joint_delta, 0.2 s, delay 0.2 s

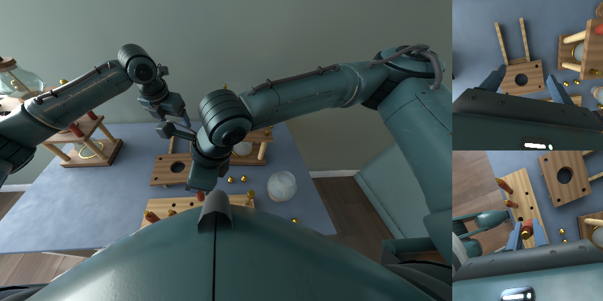R joints 95 17 -91 126 85 -69 27, 283 61 205, 4 34 -94, 99 -12 0, 21. L joints 76 38 -68 101 72 -93 38, 515 148 203, 24 -9 -97, -34 -94 0, 84. Torso joints 330. Base. Head -3 50. Camera 106 -4 533, 64 -3 -77, -5 -100 0

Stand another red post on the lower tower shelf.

R541573534405575464448496 L500500500500500499500500
